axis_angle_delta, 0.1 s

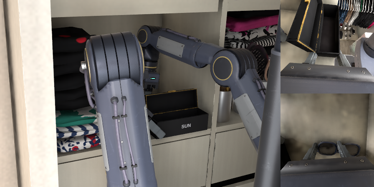R 595 -57 24, 1 14 -99, 100 -6 0, 60. L 424 -19 17, 0 -69 -72, -100 0 0, 56. Camera -461 474 460, 85 -43 -32, -44 -90 3

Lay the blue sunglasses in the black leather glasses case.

right position: 0.0 0.0 1.0; rotation: -0.01 -0.99 0.16 0.1; gripper: 5.6
left position: 0.0 0.0 -0.1; rotation: -0.01 0.96 0.29 0.1; gripper: 4.6
